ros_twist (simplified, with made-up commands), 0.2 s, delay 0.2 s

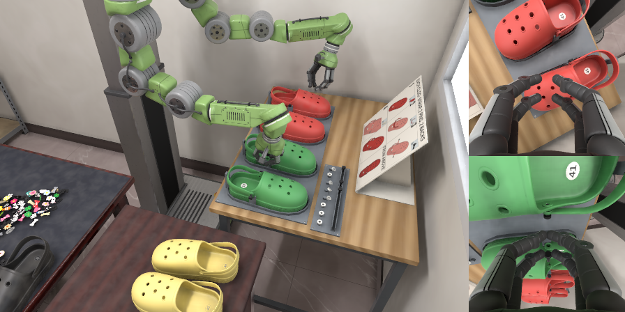R 484 -159 90, -16 31 -94, -99 1 17, 0, tips 18 -6 146, 18 7 146, -18 15 147, -18 -11 147. L 572 289 151, -21 -28 -94, -88 46 6, 16, tips 18 16 147, 18 -16 146, -18 -16 147, -18 16 147. Base. Camera 708 -1041 898, -28 70 -66, 94 34 -3

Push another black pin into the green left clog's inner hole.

right_twist: {linear: {x: -0.012, y: 0.004, z: -0.069}, angular: {x: 0.03, y: 0.04, z: 0.00}}
right_gripper: {position: 0.000}
right_thumb: {thumb_x: 0.000, thumb_y: 0.000, thumb_z: 0.000}
right_index: {index_x: 0.000, index_y: 0.000, index_z: 0.000}
right_middle: {middle_x: 0.000, middle_y: 0.000, middle_z: 0.000}
right_ring: {ring_x: 0.000, ring_y: 0.000, ring_z: 0.000}
left_twist: {linear: {x: 0.000, y: 0.000, z: 0.000}, angular: {x: 0.00, y: 0.00, z: 0.00}}
left_gripper: {position: 0.015}
left_thumb: {thumb_x: 0.000, thumb_y: 0.000, thumb_z: 0.000}
left_index: {index_x: 0.000, index_y: 0.000, index_z: 0.000}
left_middle: {middle_x: 0.000, middle_y: 0.000, middle_z: 0.000}
left_ring: {ring_x: 0.000, ring_y: 0.000, ring_z: 0.000}
cmd_vel: {linear: {x: 0.000, y: 0.000}, angular: {z: 0.00}}
